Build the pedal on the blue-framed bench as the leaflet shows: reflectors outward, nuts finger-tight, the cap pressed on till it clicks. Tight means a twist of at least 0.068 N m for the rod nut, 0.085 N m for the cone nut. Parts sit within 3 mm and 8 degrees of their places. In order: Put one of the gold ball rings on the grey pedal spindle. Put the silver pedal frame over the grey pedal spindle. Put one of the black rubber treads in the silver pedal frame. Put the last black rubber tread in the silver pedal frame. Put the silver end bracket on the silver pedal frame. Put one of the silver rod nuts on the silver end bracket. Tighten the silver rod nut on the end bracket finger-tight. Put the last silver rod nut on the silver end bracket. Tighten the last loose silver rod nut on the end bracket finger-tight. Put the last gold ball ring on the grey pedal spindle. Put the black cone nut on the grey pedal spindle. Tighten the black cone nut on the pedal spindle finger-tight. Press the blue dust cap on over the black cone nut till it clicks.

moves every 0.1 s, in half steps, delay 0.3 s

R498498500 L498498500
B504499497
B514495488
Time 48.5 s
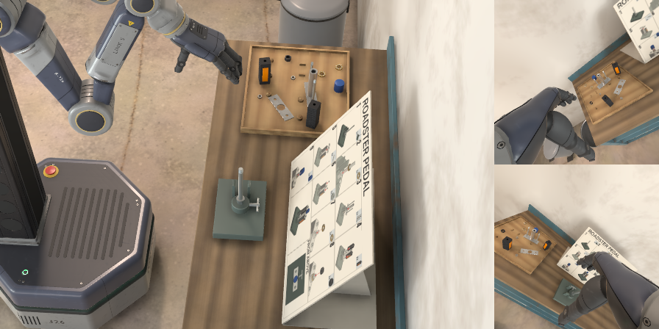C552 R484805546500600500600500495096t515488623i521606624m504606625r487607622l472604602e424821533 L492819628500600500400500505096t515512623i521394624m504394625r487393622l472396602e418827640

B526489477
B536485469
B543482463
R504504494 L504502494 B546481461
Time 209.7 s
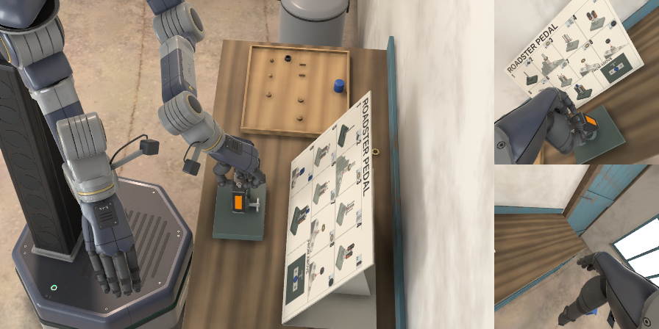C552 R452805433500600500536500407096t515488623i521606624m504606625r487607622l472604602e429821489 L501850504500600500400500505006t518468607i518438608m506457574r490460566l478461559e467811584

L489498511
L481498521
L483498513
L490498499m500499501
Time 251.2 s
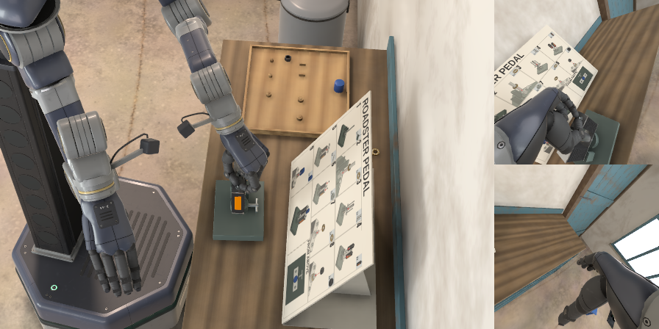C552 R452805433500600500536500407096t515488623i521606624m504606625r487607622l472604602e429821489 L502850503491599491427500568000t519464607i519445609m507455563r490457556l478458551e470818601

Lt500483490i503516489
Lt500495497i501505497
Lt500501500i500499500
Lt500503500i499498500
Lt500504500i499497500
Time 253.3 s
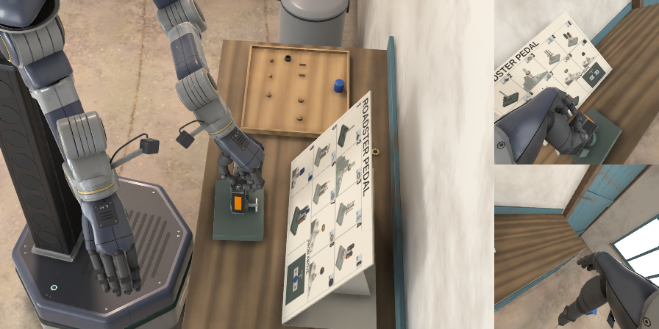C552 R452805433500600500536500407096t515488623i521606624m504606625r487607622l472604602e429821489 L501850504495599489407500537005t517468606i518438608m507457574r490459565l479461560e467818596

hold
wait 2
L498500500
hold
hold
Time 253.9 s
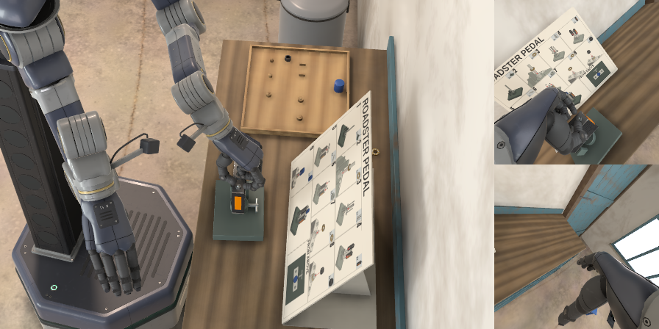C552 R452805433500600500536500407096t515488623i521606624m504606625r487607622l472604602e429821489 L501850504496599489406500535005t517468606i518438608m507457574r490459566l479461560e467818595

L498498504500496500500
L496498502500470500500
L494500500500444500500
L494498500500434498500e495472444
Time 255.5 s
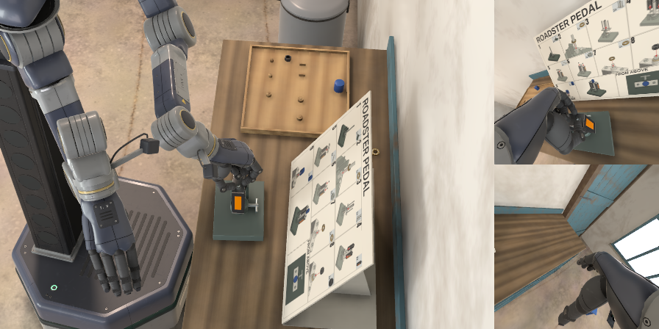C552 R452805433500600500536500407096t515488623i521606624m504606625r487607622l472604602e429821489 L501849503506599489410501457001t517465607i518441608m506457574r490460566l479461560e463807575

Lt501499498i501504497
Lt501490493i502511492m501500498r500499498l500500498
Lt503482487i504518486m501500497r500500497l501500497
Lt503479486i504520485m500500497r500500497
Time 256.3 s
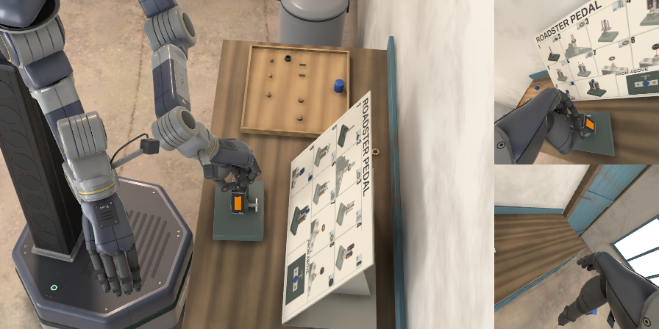C552 R452805433500600500536500407096t515488623i521606624m504606625r487607622l472604602e429821489 L501850503506599489410500457000t517464606i519444608m506456570r490460563l479461556e463807575

hold
Lm500500497r500499497l500499498
hold
Lm500500497l500499498
Lm500499498r499499499
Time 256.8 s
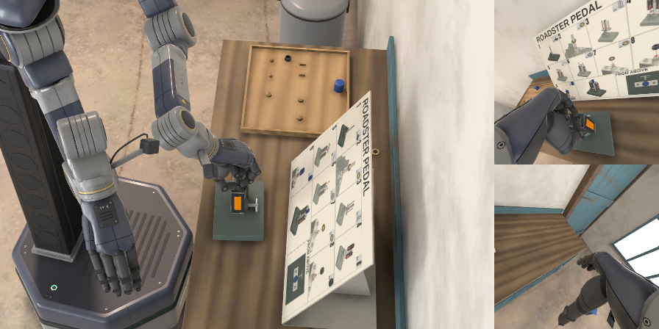C552 R452805433500600500536500407096t515488623i521606624m504606625r487607622l472604602e429821489 L501849503506599489410500457000t517464606i519444609m506456567r490460559l479460554e463807575

hold
hold
Lr500499499l500499499
hold
hold
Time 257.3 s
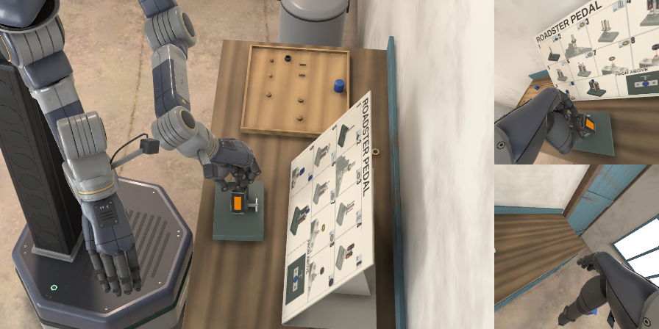C552 R452805433500600500536500407096t515488623i521606624m504606625r487607622l472604602e429821489 L501849503506599489410500457000t517464606i519444609m506455563r490458556l478458550e463807575

hold
L498502504500502500500
L498502504500512500500
L498502504500522500500
L498502504500526500500
L500502504500528500500
L500502504500530500500
L500502504500528500500
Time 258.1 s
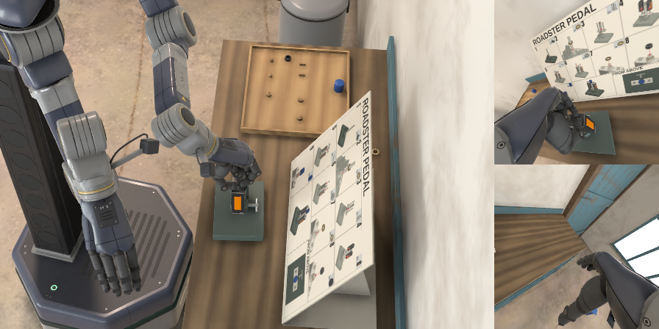C552 R452805433500600500536500407096t515488623i521606624m504606625r487607622l472604602e429821489 L501849503505599488406500467000t518464607i519444609m506455563r490458556l478458550e464810579

L500502504500528500500
L500502502500530500500
L500502502500530500500
L498502502500530500500
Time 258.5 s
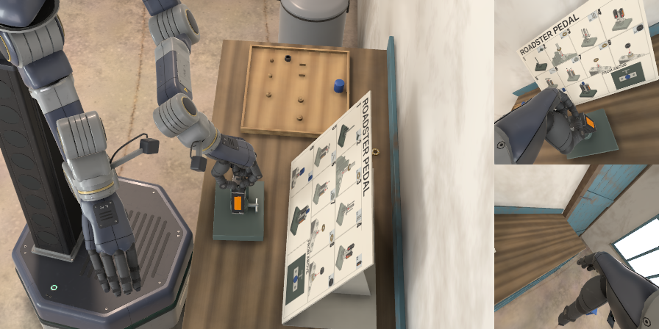C552 R452805433500600500536500407096t515488623i521606624m504606625r487607622l472604602e429821489 L501849503502599488401500484000t519464607i518444609m506455563r490458556l478458550e464812583

L498502502500528500500
L498502502500526500500
L498502500500518500500
hold
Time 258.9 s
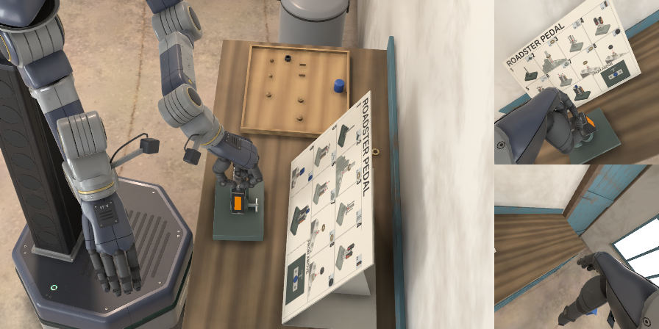C552 R452805433500600500536500407096t515488623i521606624m504606625r487607622l472604602e429821489 L501849503499599488400500508000t520465607i518444609m506455563r490458556l478458550e466816590

hold
Lt500483489i504518488r500499500
Lt499494497i501507497
Lt500501500i500499500r500501500
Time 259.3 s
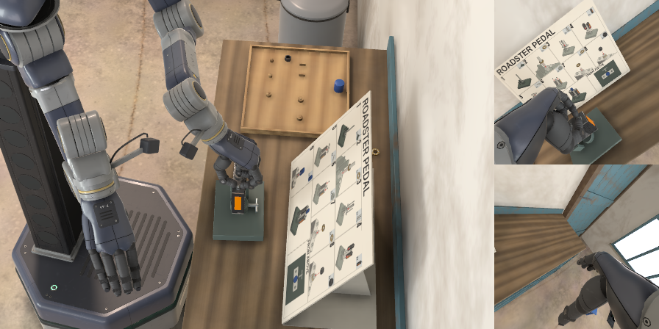C552 R452805433500600500536500407096t515488623i521606624m504606625r487607622l472604602e429821489 L501849504498599488401500517000t520465607i518444609m506455563r490458556l478458550e466816591

Lt500502500i500498500r500501500
Lt501504500i500496500
Lt500505500i499495500
Lt499502500i499495500m500501505r500500503l501502502
Lt498500500i499498499m500502507r500501503l501502505
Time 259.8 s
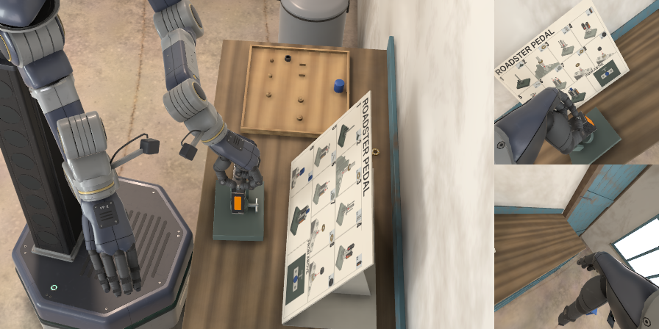C552 R452805433500600500536500407096t515488623i521606624m504606625r487607622l472604602e429821489 L501850503498599488402500518002t520466607i518443609m506455563r490458556l478458550e466816591

Li500499499m500502507r500501507l500501504
Li500500499m500500506l500501506
Lt499500500m500500502
L498496502m500500502r500500502l501501504
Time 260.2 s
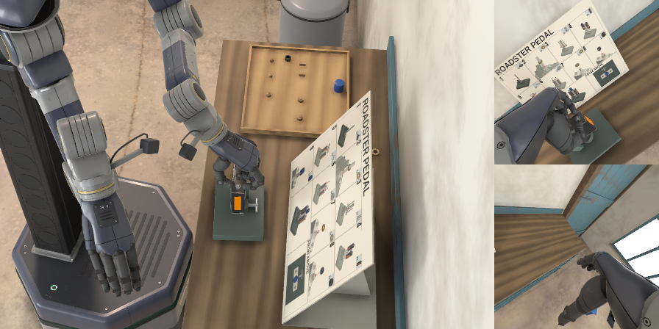C552 R452805433500600500536500407096t515488623i521606624m504606625r487607622l472604602e429821489 L501850503498599488402500518006t518468607i518438608m506457570r490459560l479460554e466816591

L498496504500494500500m500499502r500500502
L498498504500462500500m500499502e502484470
L496500502500434500500
L496498500500452500500r500500501
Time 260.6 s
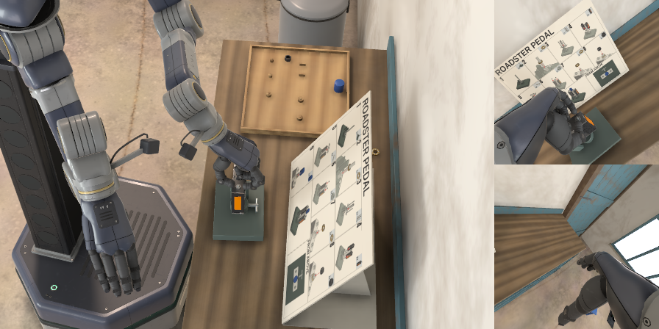C552 R452805433500600500536500407096t515488623i521606624m504606625r487607622l472604602e429821489 L501850503498599488401500516006t518468607i518437608m506457573r490459565l479461559e466816591

L496498502500482500500
L498500504r500501501
hold
hold
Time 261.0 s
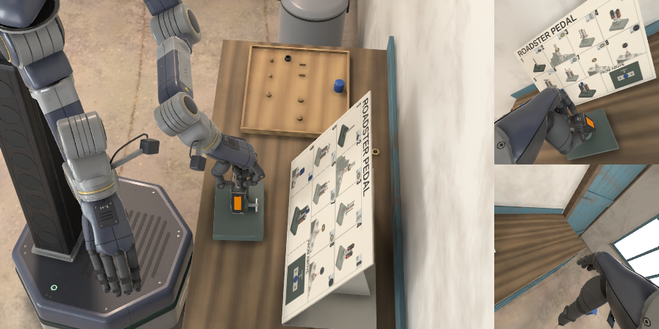C552 R452805432500600500536500407096t515488623i521606624m504606625r487607622l472604602e429821489 L501849503502599488401500484006t518468607i518437608m506456574r490459566l479461560e465812583

hold
L498500502500476500500
L498500502500456500500
L496500502500468498500
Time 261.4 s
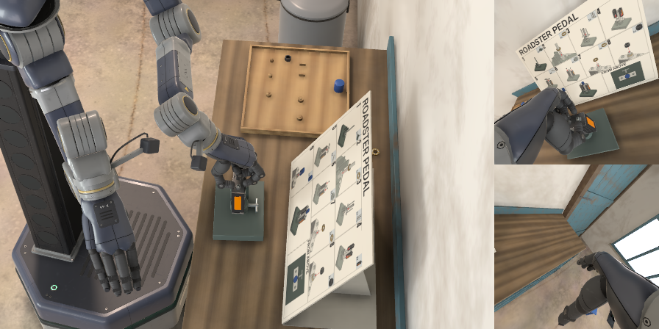C552 R452805433500600500536500407096t515488623i521606624m504606625r487607622l472604602e429821489 L501850504502599488401500483006t518468607i518437608m506456574r490460566l479461560e465812583

Lr499500501
L498502504498498500500
hold
Lt500496500i501504500r500499500
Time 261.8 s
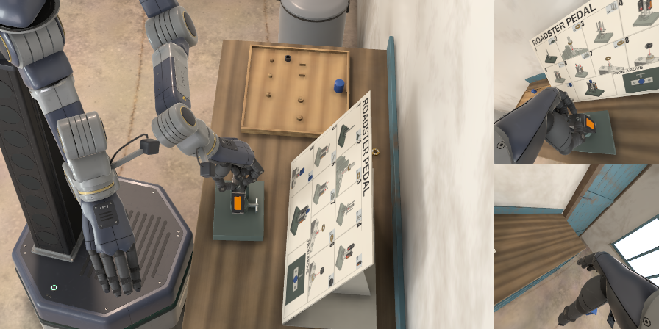C552 R452805432500600500536500407096t515488623i521606624m504606625r487607622l472604602e429821489 L501850503505599489407501462006t518468607i518437608m506456574r490460566l479461560e463808577

L498502504t500495500i501505500
L498502504500500500500
Li500505500
Li500505500
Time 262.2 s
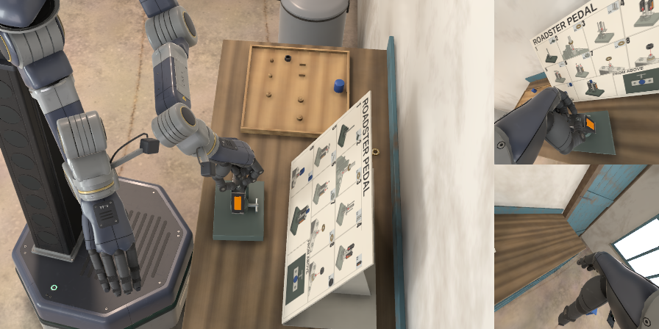C552 R452805433500600500536500407096t515488623i521606624m504606625r487607622l472604602e429821489 L501849503505599488408500462004t518467607i518439608m506456574r490460566l479461560e463808577

Lt500499499i500505500
Lt501494495i502507495m500500499r500500499l500500499
Lt502485490i503513490m500500497r500500497l500500497
Lt503478484i505519484m500500497l501500497
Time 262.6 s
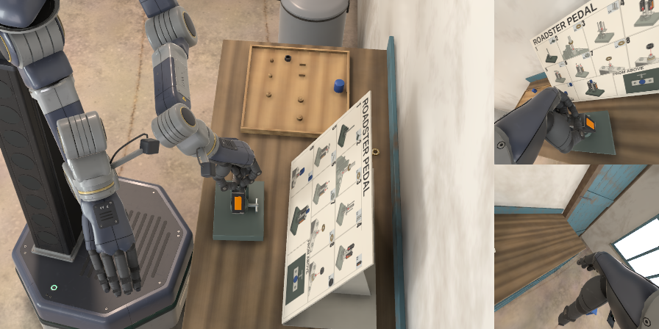C552 R452805433500600500536500407096t515488623i521606624m504606625r487607622l472604602e429821489 L501849503505599489408500462000t517465607i519444608m506456574r490460566l479461560e463808577

Lt503479485i504519485m500500497r500500497
Lt503477485i505521485m500500497r500500497l501499497
Lm500500497
Li505521484m500500497r500500497l500500498
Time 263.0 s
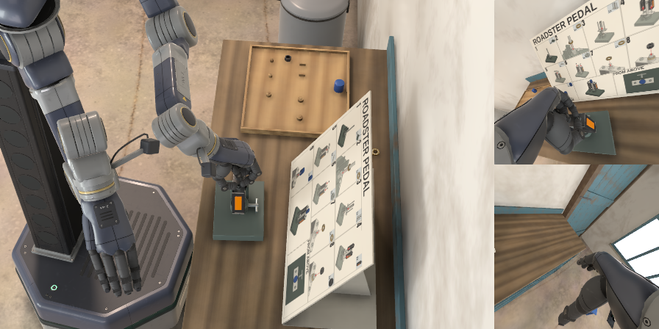C552 R452805433500600500536500407096t515488623i521606624m504606625r487607622l472604602e429821489 L501850503505599489408500462000t518465606i519444608m506456571r490460563l479461557e463808577

Lt503477484m500500497r500499497l500500498
hold
Lm500500497r500499497l500499498
hold
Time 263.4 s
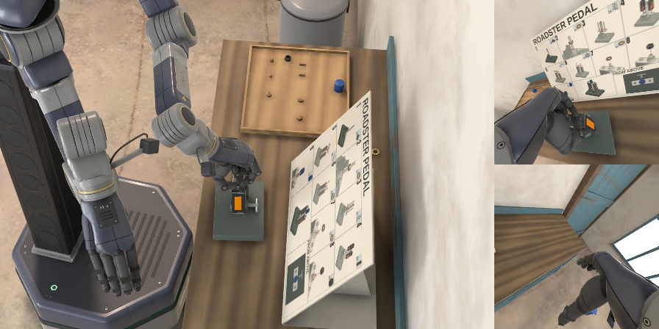C552 R452805433500600500536500407096t515488623i521606624m504606625r487607622l472604602e429821489 L501849503505599488408500462000t518464607i519444609m506456567r490460560l479460554e463808577

hold
Lm500499498r500499499l500499499
hold
hold
hold
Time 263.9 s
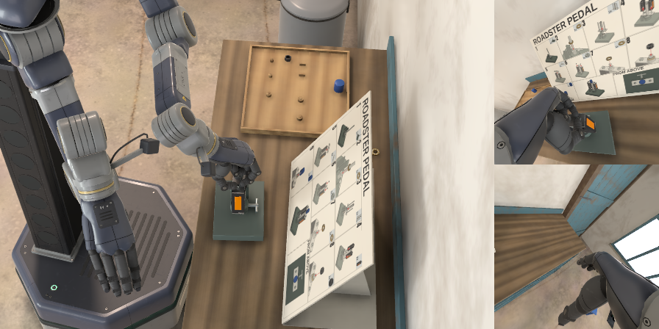C552 R452805433500600500536500407096t515488623i521606624m504606625r487607622l472604602e429821489 L501850503505599488408500462000t518464607i519444609m506455563r490458556l478459551e463808577

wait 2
L498502504500502500500
L498502504500512500500
L500502504500522500500
L500502504500526500500
L500502504500528500500
L500500504500528500500
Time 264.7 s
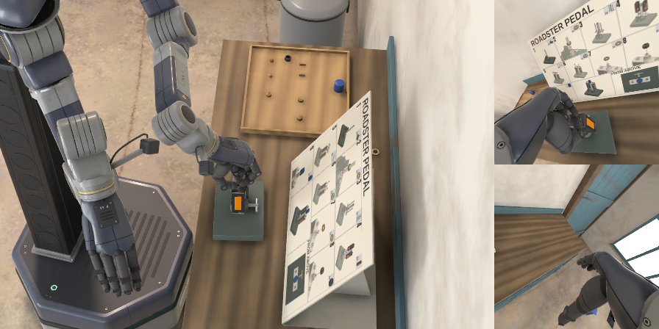C552 R452805433500600500536500407096t515488623i521606624m504606625r487607622l472604602e429821489 L501850503504599488405500470000t518464607i519445609m506455563r490458556l478459551e464810579

L500502502500528500500
L500502502500530500500
L498500502500528500500
L498500502500518500500
